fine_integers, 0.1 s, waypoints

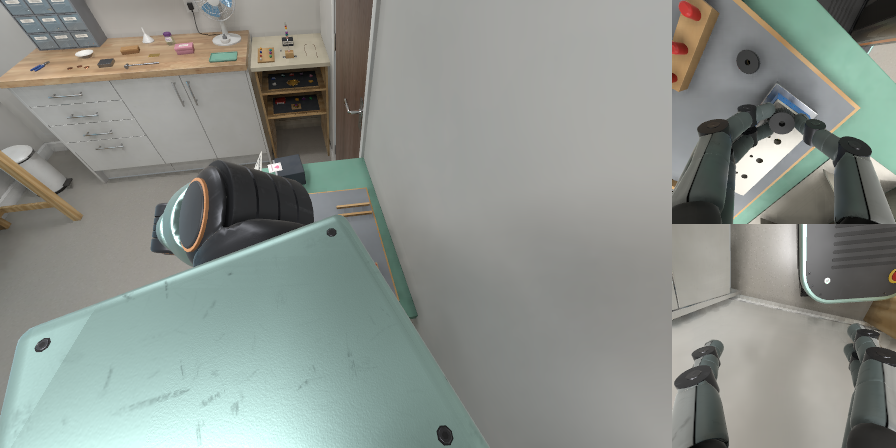R 184 -266 628, 3 -4 -100, 2 100 -4, 126, tips 0 -75 146, 12 74 147, -12 74 147. L 225 359 937, 0 0 -100, -95 -30 0, 18, tips 0 18 145, 12 -17 146, -12 -17 146. Base. Head 65 54. Camera 82 67 1682, 25 53 -81, 90 -43 0
18371,-26563,62752,312,31087,-565,12610,0,-7490,14558,1151,7365,14673,-1152,7365,14673,22550,35863,93697,-25298,18579,-2,1816,0,1798,14505,1152,-1716,14626,-1152,-1741,14630,0,0,0,11292,9426

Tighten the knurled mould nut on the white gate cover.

18419,-26611,62797,312,31091,-566,12610,0,-7487,14560,1151,7360,14675,-1152,7360,14675,22656,36010,93683,-16858,26488,-27,324,0,1047,14198,1151,-1109,14421,-1151,-1078,14420,10,9,3,11259,9424
